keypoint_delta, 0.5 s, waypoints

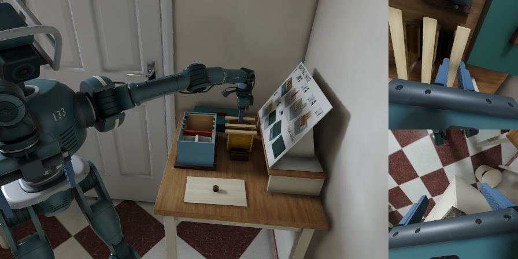R -305 418 395, 0 100 0, 75 0 66, 110. L 224 646 1094, 0 100 0, 9 0 100, 19. Base. Camera 762, 1 54 84, 100 -1 0

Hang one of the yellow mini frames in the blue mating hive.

R500500500 L483366499497500481501500517 B500500500
